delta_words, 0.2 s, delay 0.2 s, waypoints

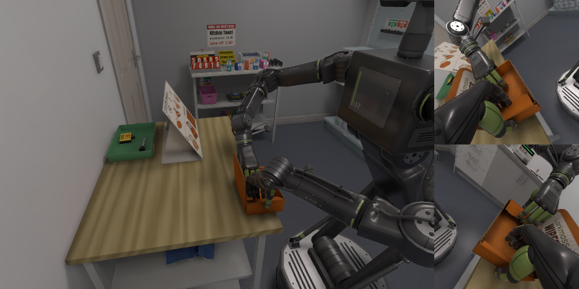R 119 598 715, 1 100 -3, 16 -3 -99, 59, tips 15 10 124, 20 88 125, 4 81 124, -12 79 121, -28 81 109. L 142 567 582, 1 100 1, 17 1 -98, 32, tips 15 -16 124, 21 -61 126, 3 -64 127, -12 -61 121, -28 -58 109. Base. Camera 1433, -1 52 85, 100 2 0

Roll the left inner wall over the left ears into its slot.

R right 3 down 16 away 6 tipaway 2 close 15t500505500i501497501m500501501r500500500l500500500 L down 6 near 2 ccw 1 close 26t500487499i500507498m501507497r500499500l500500500 B500500500
